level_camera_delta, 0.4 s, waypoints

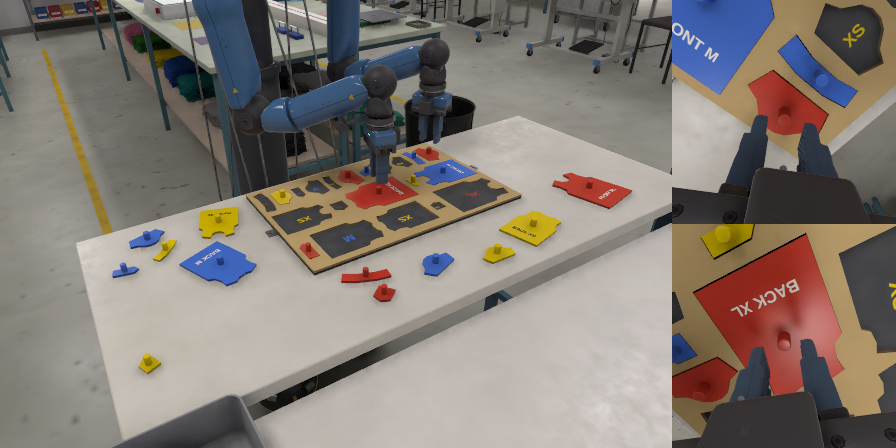R 80 567 1117, 0 100 0, 26 0 -97, 30. L 234 568 1336, 0 100 0, -85 0 53, 30. Base. Camera 630, -2 53 85, 100 4 0

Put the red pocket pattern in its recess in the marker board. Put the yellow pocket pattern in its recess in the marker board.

R500500500500501500500 L500500500500501500500 B501492489
